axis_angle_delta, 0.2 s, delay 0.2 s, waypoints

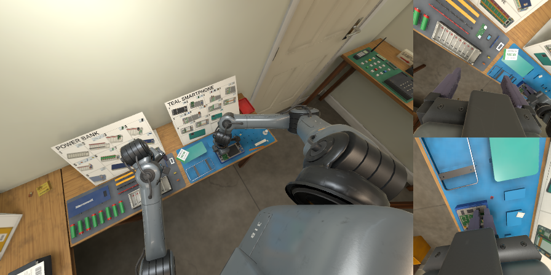R 315 -323 45, 0 0 -100, 90 -43 0, 11. L 462 -30 241, 0 0 -100, 0 -100 0, 94. Base. Head -52 66. Camera 197 -47 901, 25 -32 -91, -79 -62 0

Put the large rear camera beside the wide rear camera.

right position: 0.1 -0.1 -0.8; gripper: 0.9
left position: 0.0 0.0 0.0
base: 0.0 0.0 0.0
head: 0.4 0.0
